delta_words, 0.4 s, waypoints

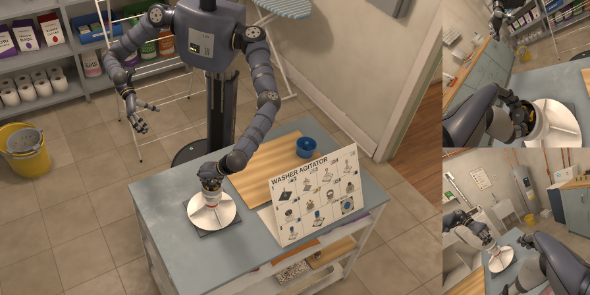R -266 1165 1233, 84 47 -27, -30 0 -95, 96, tips 15 -12 123, 21 106 124, 4 106 125, -13 107 122, -28 104 102. L -16 1247 974, -1 100 0, 88 1 -47, 31, tips 16 -22 125, 24 -68 126, 5 -68 125, -10 -43 56, -22 -41 51. Base. Camera 1455, 1 73 68, 100 -2 0

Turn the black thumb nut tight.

R right 0 tipaway 0 L away 1 ccw 34 tipright 1 open 11t499504499i500493500m500493500r500501502l501501501 B500500500
